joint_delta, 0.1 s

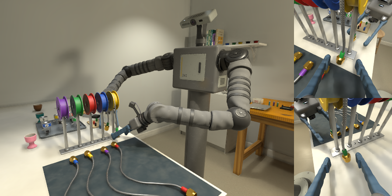R joints 62 65 -90 96 -57 30 -85, 567 -238 43, 40 71 -58, 90 -41 12, 80. L joints 45 23 -62 91 -128 50 -42, 581 -92 45, 30 -76 -58, -95 -28 -13, 80. Camera 1012 597 407, -65 -73 -21, -75 67 0

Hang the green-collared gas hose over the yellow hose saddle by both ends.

R501503501502500502499500 L500504501505500502501500
